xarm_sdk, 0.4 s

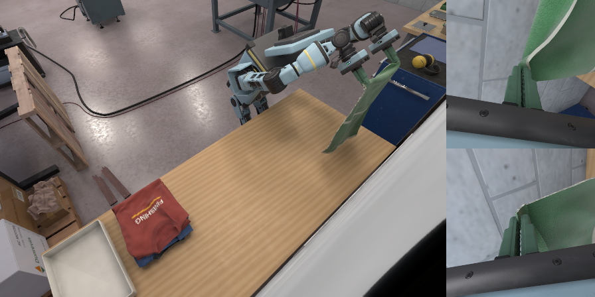R 653 -109 584, 84 -2 -54, -54 0 -84, 4. L 655 150 582, 84 -1 -54, -54 0 -84, 2. Base. Camera 904 -1086 1207, -48 37 -80, 64 77 -3
right.set_servo_cartesian([653.2, -108.9, 583.5, -122.7, -0.6, -90.7])
right.set_gripper_position(32)
left.set_servo_cartesian([655.4, 150.3, 581.6, -122.4, -0.1, -90.3])
left.set_gripper_position(17)
base.move(0.0, 0.0, 0.0)

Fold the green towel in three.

right.set_servo_cartesian([653.2, -108.9, 583.6, -122.6, -0.6, -90.8])
right.set_gripper_position(21)
left.set_servo_cartesian([655.3, 150.3, 581.8, -122.3, -0.1, -90.3])
left.set_gripper_position(0)
base.move(0.0, 0.1, 0.0)
